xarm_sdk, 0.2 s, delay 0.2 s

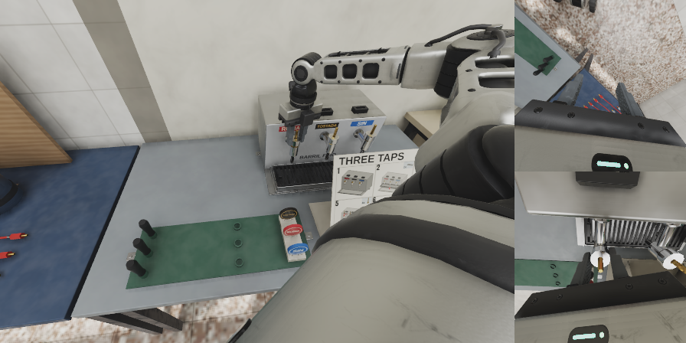R 398 -478 946, 0 0 -100, -31 -95 0, 31. L 320 330 1158, 1 0 -100, 0 100 0, 61. Base. Head -42 47. Camera 100 -53 1341, 51 -45 -73, -66 -75 0
right.set_servo_cartesian([398.1, -477.8, 946.3, 180.0, 0.1, -18.3])
right.set_gripper_position(243)
left.set_servo_cartesian([320.1, 329.6, 1158.5, -180.0, 0.3, 179.8])
left.set_gripper_position(471)
base.move(0.0, 0.0, 0.0)
head.move(-41.6, 47.0)

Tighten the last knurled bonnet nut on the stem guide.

right.set_servo_cartesian([398.2, -477.7, 946.3, 180.0, 0.1, -67.6])
right.set_gripper_position(11)
left.set_servo_cartesian([320.1, 329.5, 1158.8, -179.9, 0.3, 179.8])
base.move(-0.1, 0.0, 0.0)
head.move(-41.4, 47.1)
